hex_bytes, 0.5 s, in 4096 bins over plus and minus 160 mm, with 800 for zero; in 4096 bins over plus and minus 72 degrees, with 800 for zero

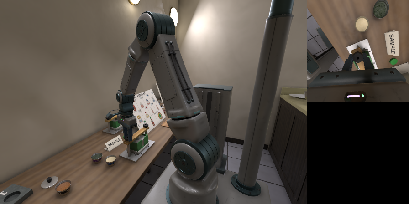R -138 386 682, 0 100 0, -69 0 72, 30. Base. Camera 516, 0 27 96, 100 1 0

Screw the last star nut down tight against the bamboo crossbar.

8007FC8047FC7F4E9ED82800800800
